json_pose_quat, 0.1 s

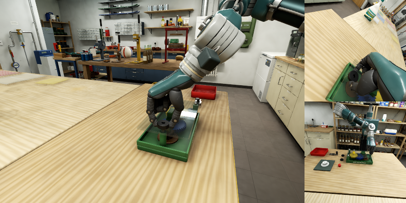R 491 -2 91, -1 0 -100, 99 10 -1, 12, tips 13 28 124, 15 66 126, 7 44 64, -10 41 57, -21 41 52. Base. Camera 383 331 290, 35 -86 -37, -93 -38 -1
{"arm": {"position": [0.491, -0.002, 0.091], "rotation": [0.002, -0.671, -0.742, 0.002], "gripper": 0.012, "thumb": [0.013, 0.028, 0.124], "index": [0.015, 0.066, 0.126], "middle": [0.007, 0.044, 0.064], "ring": [-0.010, 0.041, 0.057], "little": [-0.021, 0.041, 0.052]}, "base": [0.000, 0.000, 0.000]}

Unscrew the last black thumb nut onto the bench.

{"arm": {"position": [0.490, -0.001, 0.091], "rotation": [0.006, -0.506, -0.863, -0.001], "gripper": 0.000, "thumb": [0.017, 0.042, 0.120], "index": [0.018, 0.049, 0.121], "middle": [0.007, 0.045, 0.063], "ring": [-0.010, 0.042, 0.057]}}
